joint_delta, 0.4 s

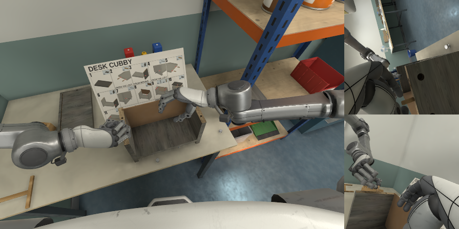R joints 49 64 -84 125 -16 -1 95, 443 -25 1010, -8 58 -81, 47 74 49, 46, tips 14 20 134, 25 82 135, 6 82 135, -12 83 131. L joints 60 83 -103 132 -96 -18 84, 417 142 1012, 82 -38 -44, 41 91 -2, 9, tips 17 -33 123, 18 -69 124, 7 -47 80, -11 -44 71. Torso joints 796. Base. Head -5 56. Camera 126 -6 1482, 56 -5 -83, -9 -100 0

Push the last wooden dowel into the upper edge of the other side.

R503501499502501499501501t500499500 L545531495531515519518501t500500500i500500500m500500499r500500500 T498 B500500500
